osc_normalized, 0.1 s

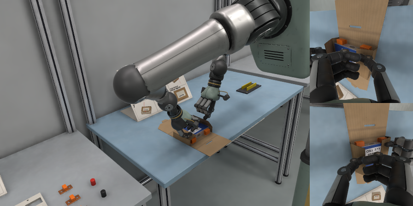R 378 50 77, 0 40 -92, -1 92 40, 0, tips 0 0 145, 23 11 108, 0 11 108, -23 11 109. L 365 174 47, 0 -50 -87, -1 87 -50, 0, tips 0 -1 144, 23 -11 108, 0 -12 109, -23 -11 108. Base. Camera -286 848 649, 72 -55 -42, -64 -77 -9

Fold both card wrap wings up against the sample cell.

[0.083, -0.004, 0.049, -0.031, -0.004, 0.000, 1.00, 0.000, 0.000, 0.000, 0.000, 0.000, 0.000, 0.000, 0.000, 0.000, 0.000, 0.000, 0.000, -0.002, -0.001, -0.002, 0.000, 0.000, 0.000, 1.00, 0.000, 0.000, 0.000, 0.000, 0.000, 0.000, 0.000, 0.000, 0.000, 0.000, 0.000, 0.000, 0.000, 0.000, 0.000]
